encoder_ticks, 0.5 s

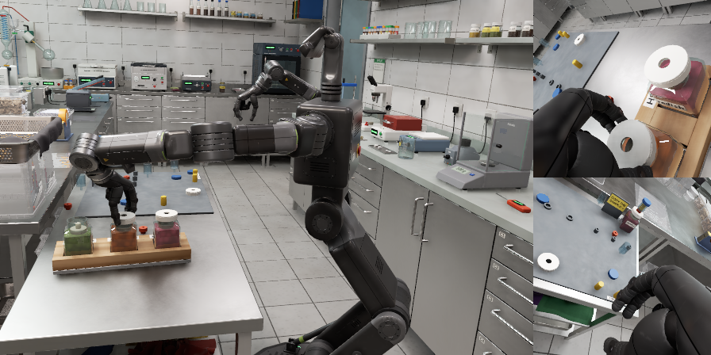R joints 84 80 -52 119 -92 84 -155, 399 -337 303, 0 0 -100, 97 25 0, 30, tips 15 25 125, 24 69 126, 6 69 125, -10 40 66, -21 39 60. L joints 99 64 -110 56 137 -89 -104, 454 471 131, 0 -1 -100, 2 100 -1, 50, tips 25 -14 124, 22 -81 125, 5 -77 125, -10 -43 56, -22 -42 51. Torso joints 332. Base. Camera -258 1510 585, 28 -92 -26, -95 -30 5
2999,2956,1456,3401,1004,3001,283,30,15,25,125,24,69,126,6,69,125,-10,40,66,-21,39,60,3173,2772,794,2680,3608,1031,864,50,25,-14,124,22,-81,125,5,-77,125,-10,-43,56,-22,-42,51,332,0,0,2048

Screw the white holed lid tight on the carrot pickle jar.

2999,2955,1456,3401,1004,3002,282,30,15,24,125,24,69,126,6,70,125,-10,41,65,-21,39,60,3172,2776,795,2686,3606,1032,865,56,26,-11,124,22,-84,126,5,-80,125,-10,-43,56,-22,-42,51,332,0,0,2048
